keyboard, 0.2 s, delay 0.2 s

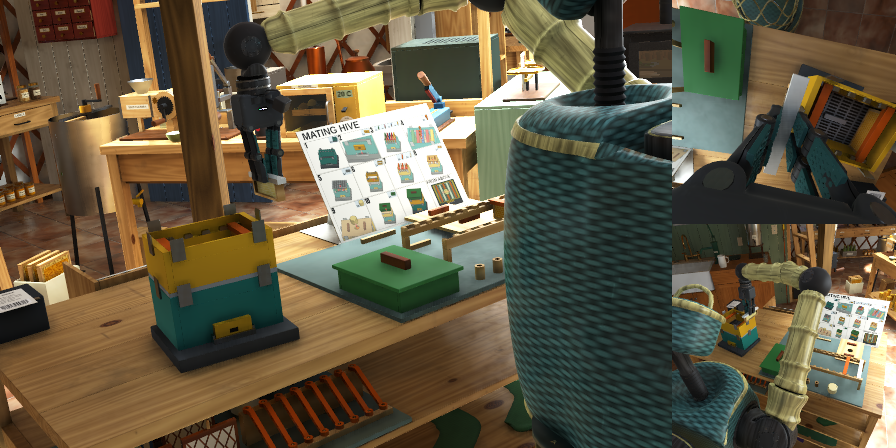R -168 359 1632, 2 100 -4, -88 0 -48, 17. Base. Camera 654, -3 28 96, 99 10 0

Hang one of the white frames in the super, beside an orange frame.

> a41 s23 e1 x8
